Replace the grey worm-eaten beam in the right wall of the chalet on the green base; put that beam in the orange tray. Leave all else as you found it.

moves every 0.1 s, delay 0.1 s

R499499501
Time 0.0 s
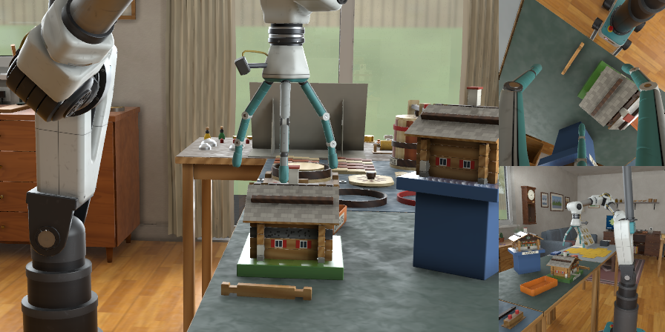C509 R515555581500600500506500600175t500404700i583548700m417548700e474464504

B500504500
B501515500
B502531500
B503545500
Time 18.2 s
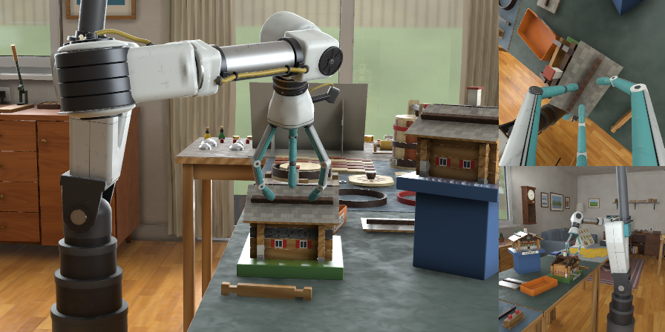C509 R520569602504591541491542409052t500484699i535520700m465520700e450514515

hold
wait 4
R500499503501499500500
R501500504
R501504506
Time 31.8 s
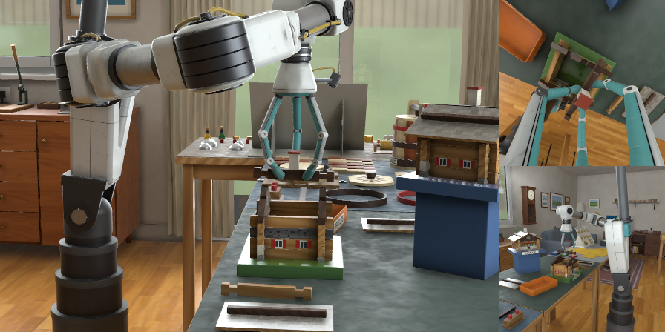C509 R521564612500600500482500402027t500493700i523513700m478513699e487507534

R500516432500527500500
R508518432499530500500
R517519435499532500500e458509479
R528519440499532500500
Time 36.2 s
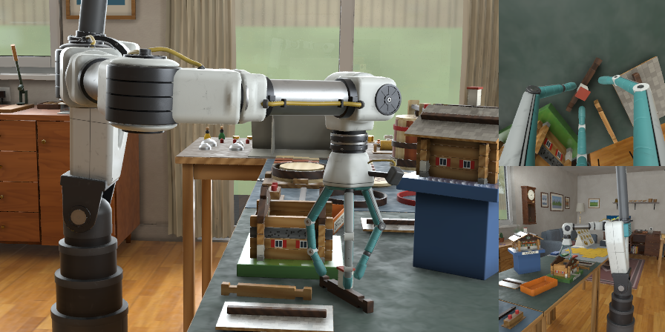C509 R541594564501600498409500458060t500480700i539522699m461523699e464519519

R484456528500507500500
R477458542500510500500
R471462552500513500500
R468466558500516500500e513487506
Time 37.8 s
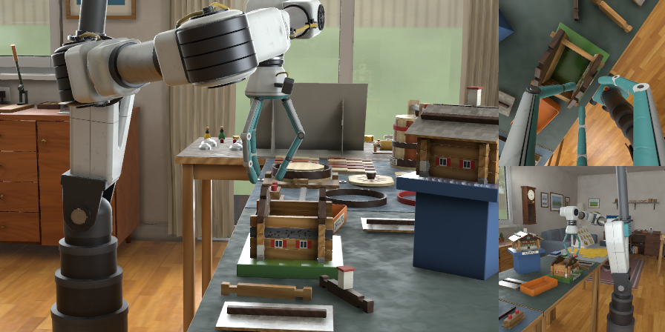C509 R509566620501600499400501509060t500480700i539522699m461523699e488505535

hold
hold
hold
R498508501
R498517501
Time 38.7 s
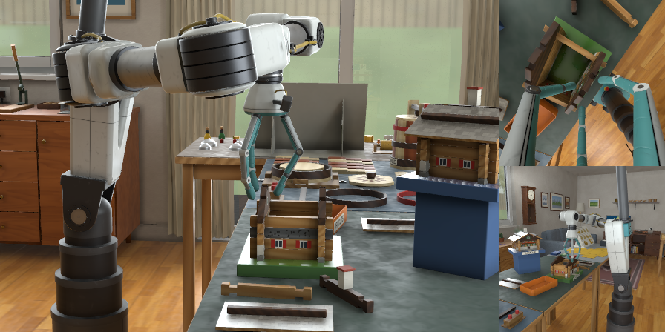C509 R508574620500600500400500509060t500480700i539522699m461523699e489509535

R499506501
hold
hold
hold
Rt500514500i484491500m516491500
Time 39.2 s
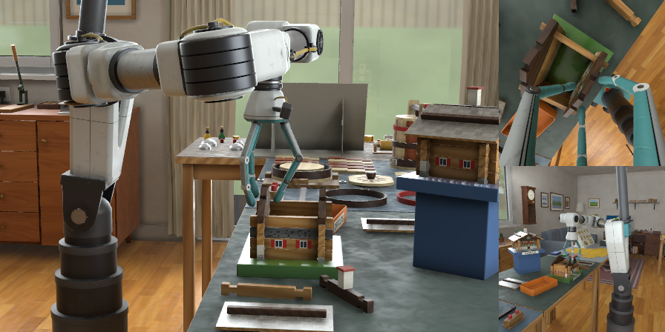C509 R508576620500600500400500509060t500480700i539522699m461523699e489510535

hold
hold
hold
Rt500503499i497497500m502497500
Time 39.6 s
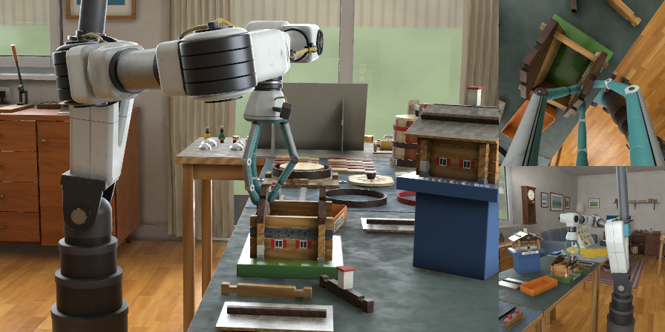C509 R508576620500600500400500509030t500492700i524515699m476515699e489510535

Rt500505498i497496500m502496500
Rt500506498i496495500m503495500
Rt500507497m503495500
Rt500508498i497495500m503494500
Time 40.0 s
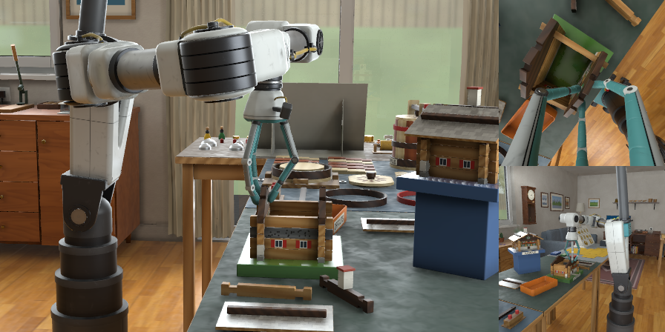C509 R508576620500600500400500509028t500492700i522514700m477514700e489510535

Rt500509497i498494499
hold
hold
R499495501
R499490501
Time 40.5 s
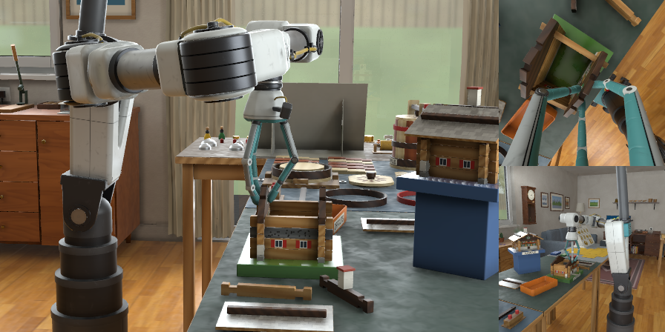C509 R508576620500600500400500509027t500493700i522514700m477514701e489510535

R500482501
R501475500
R506466497
R511460492
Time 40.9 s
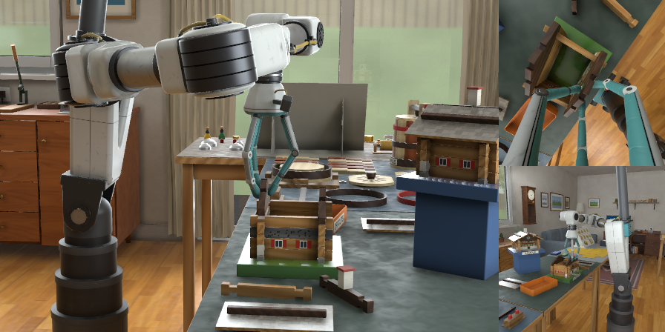C509 R509572620500600500400500509027t500493700i522513700m477514701e489508535

R521461485500501500500e489486493
R530467478e487490491
R540476470e487495491
R547485465500500501500
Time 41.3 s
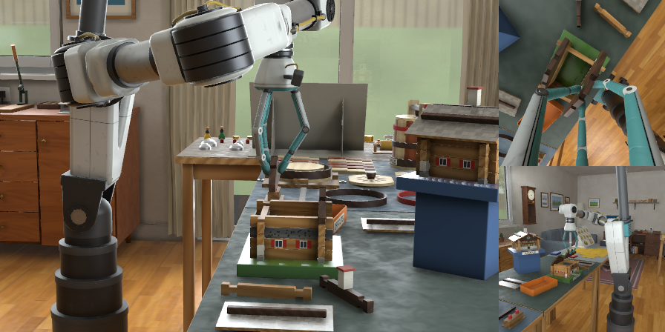C509 R514560616500600500400500510027t500493700i522513700m477514701e487504534

R552494461
R554502460
R552509461
R548515463
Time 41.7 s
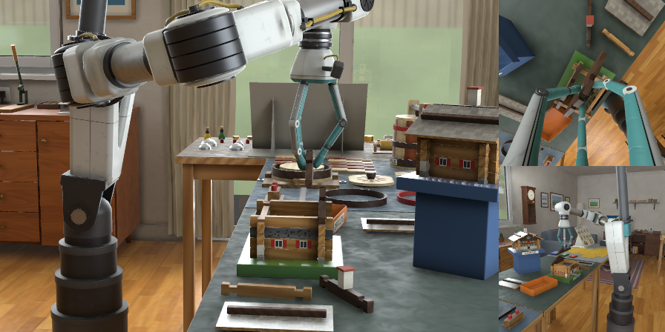C509 R531557604498600500400498510027t500493700i522513700m477514701e484505532

R542523468
R537531472
R531540477
R526548481499500500500e502516500
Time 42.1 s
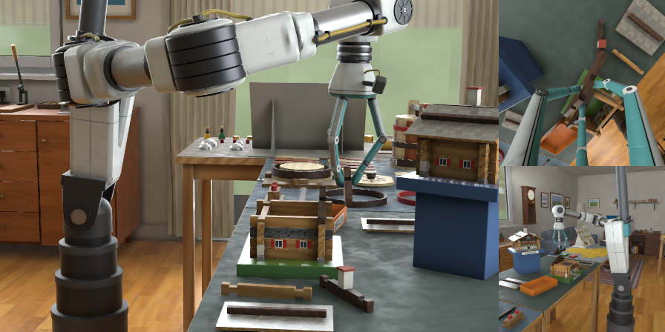C509 R547566592498600500400498510027t500493700i522513700m477514701e485510532

R520555486
R515558490
R509555494
R504548496
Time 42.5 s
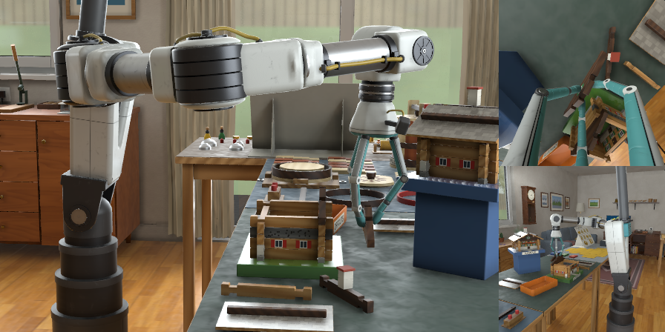C509 R554581588498600500400498510027t500493700i522513700m477514701e486514532

R501535499
R500523500
R499512501
R499505501
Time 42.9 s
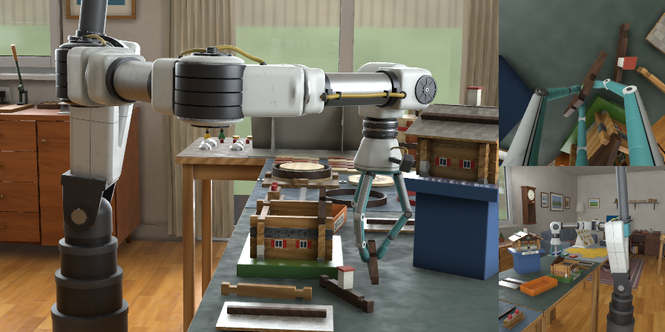C509 R555595586498600500400498510027t500493700i522513700m477514701e486520532

hold
hold
hold
R499503501500500501500
R500508501501500503500
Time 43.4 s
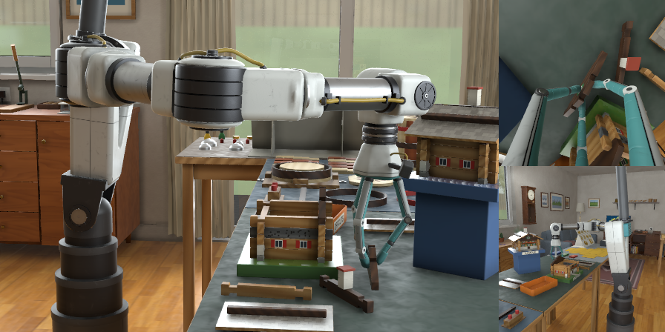C509 R555596586498600500400498510027t500493700i522513700m477514701e486520532

R500509501
R500507500
R499503501
R499501501
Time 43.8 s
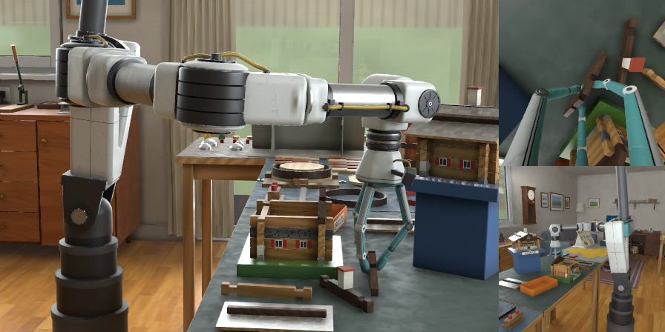C509 R555599586495600501401495510027t500493700i522513700m477514701e487521533

hold
hold
hold
Rt500489500i513507500m489506500
Rt500489499i517510500m483510500
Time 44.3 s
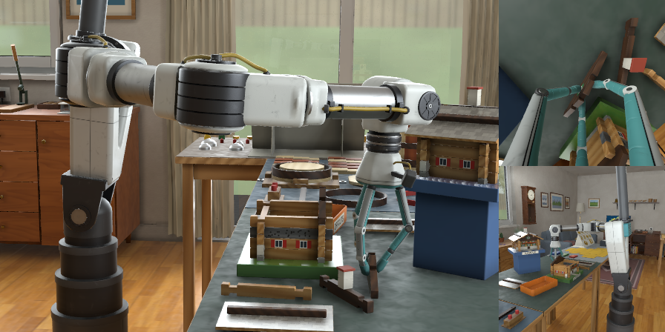C509 R555600586495600501401495510027t500493700i522513700m477514701e487521533

Rt500490498i517510500m482510500
Rt500495500i507505499m493504499
Rt500501501i499499499m502499499
Rt500503501i495497499m505497499
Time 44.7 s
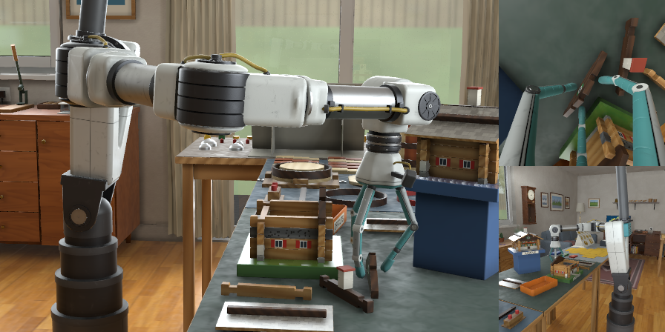C509 R555600586495600501401495510061t500481698i540523700m460523701e487522533

Ri496497500
hold
hold
hold
R499491501
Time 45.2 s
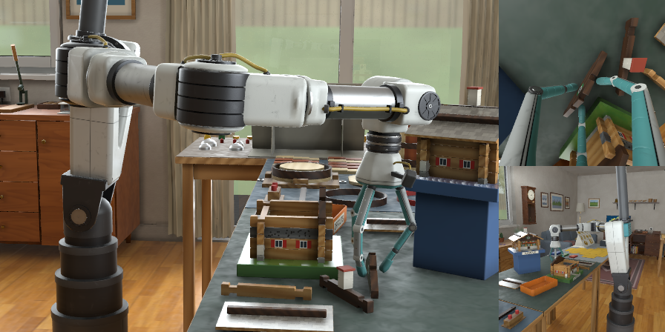C509 R555600586495600501401495510052t500484699i535520699m465521700e487522533

R499482501
R499470501
R498460501
R498448502
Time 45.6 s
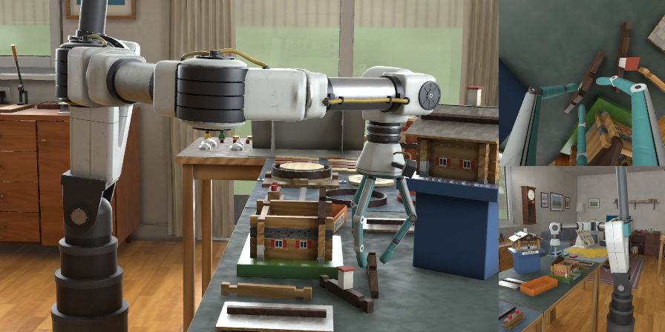C509 R555594586496600501401496510052t500484699i535520699m465521700e487520533

R497438503e501476501
R497431505e501472502
R495429508
R493428511500500499500
